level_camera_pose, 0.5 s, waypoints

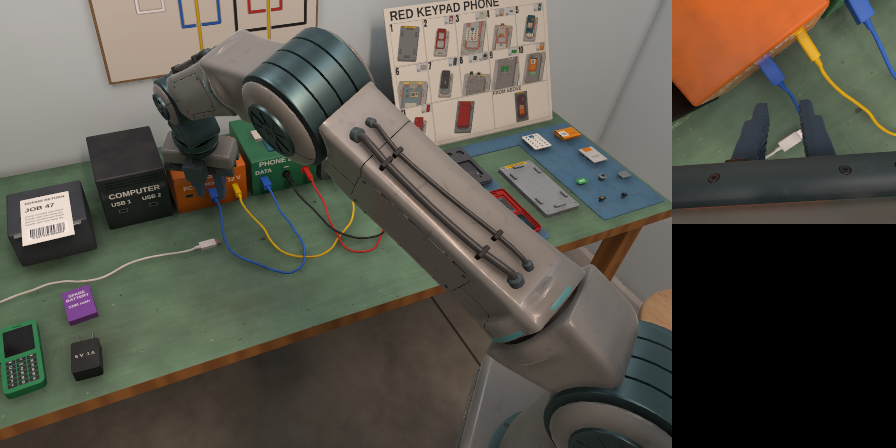R -186 634 754, 3 97 23, 99 0 -12, 27. Base. Camera 718, 4 68 73, 100 -5 0
R454659438503597523599500488027 B500500500

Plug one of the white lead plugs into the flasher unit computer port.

R452662431516597519578499437027
